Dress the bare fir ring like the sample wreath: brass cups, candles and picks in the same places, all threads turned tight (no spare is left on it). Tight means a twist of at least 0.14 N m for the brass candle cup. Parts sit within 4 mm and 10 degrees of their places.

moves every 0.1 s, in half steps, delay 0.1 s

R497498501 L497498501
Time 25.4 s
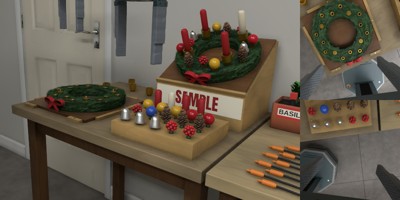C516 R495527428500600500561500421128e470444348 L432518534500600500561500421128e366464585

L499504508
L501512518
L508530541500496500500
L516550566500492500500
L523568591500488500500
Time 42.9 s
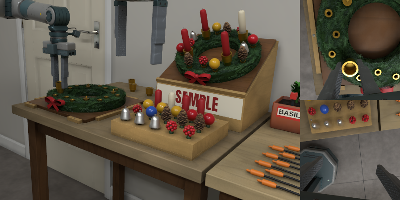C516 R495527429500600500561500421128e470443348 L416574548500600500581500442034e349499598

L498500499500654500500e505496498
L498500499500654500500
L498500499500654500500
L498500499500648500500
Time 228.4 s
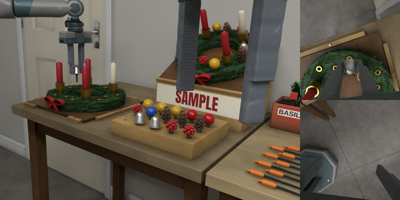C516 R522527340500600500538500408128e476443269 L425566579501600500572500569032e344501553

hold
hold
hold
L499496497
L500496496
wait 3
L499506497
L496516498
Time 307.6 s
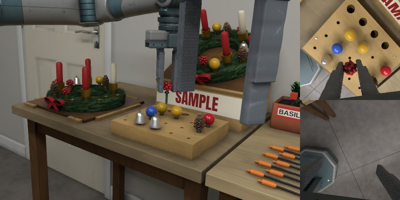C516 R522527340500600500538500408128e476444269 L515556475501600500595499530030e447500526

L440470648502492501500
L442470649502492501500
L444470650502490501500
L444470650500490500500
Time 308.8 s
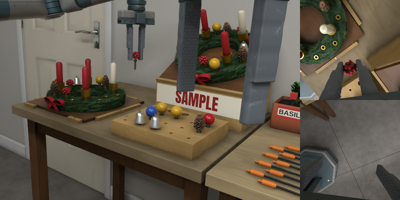C516 R522527340500600500538500408128e476444269 L488543543500600499590500544030e406496551

L412498618
L418528599500494500500
L437572573
L457608547
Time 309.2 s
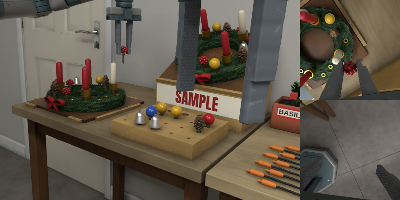C516 R521527340500600500538500408128e476444269 L474543563500600499588500548030e390497555

L473620525
L483614514
L488588508
L491562505501500498500
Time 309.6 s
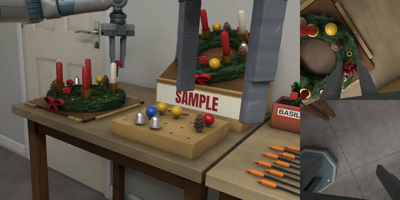C516 R522527340500600500538500408128e476444269 L470558568500600499588501548030e387502556

L496534500
hold
hold
hold
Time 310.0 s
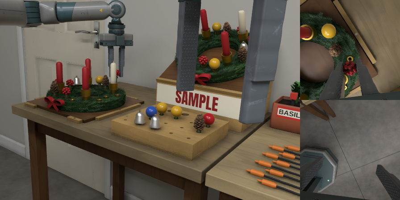C516 R522527340500600500538500408128e476444269 L469566568500600499588500548030e385505556

L498498499
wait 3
L499496497
L502496496
hold
hold
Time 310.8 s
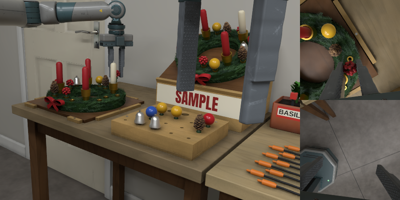C516 R522527340500600500538500408128e476444269 L469566568500600499588500548030e385505556

hold
hold
L498506499
L497514501
L496534500
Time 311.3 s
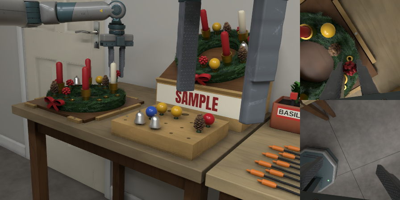C516 R522527340500600500538500408128e476444269 L469567568500600499588500548030e385505556

L497550501
L498560499
L499558497e503512499
L499540497e503508499
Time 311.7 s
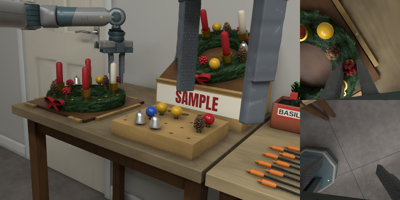C516 R522527340500600500538500408128e476444269 L469575568500600499588500548030e385508556

hold
hold
hold
hold
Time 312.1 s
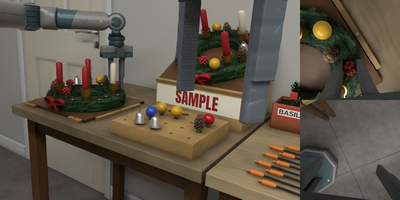C516 R522527340500600500538500408128e476444269 L469578568501600500588500548030e385508556

hold
L499502497500500500512
hold
hold
L498498499
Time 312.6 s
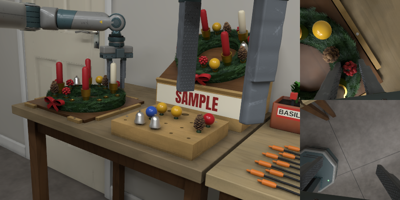C516 R522527340500600500538500408128e476444269 L469578568501600500588500548042e385508556

L496490498
L496480498502500501500
L499458497
L502430495
L504398491
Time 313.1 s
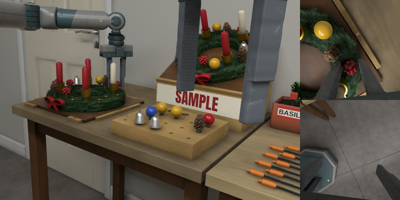C516 R522527340500600500538500408128e476444269 L469576568500600500588500548042e384508556

L505370489
L506350487
L504342486
L512354473499502502504
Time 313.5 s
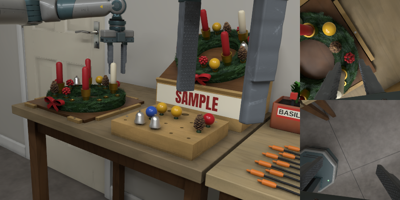C516 R522527340500600500538500408128e476444269 L470556567500600500588499548042e387500555

L524382452499504502500
L539428423499508502500e551468488
L554480399500510500500
L562520381500512500500
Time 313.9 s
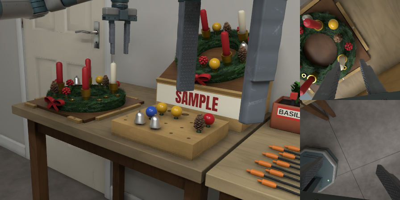C516 R522527340500600500538500408128e476444269 L474539559500600500589500546046e394495554

L568540373500514500500
L570550367500514500500
L571552365500514500500
L571554365500514500500
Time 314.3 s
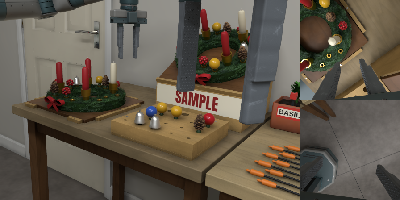C516 R522527340500600500538500408128e476444269 L485545541500600501592500540046e405497551

L573552366498514499500
L571554365498514499500e598522458
L573552366498514499500e600522453
L571554365498514499500e601520446
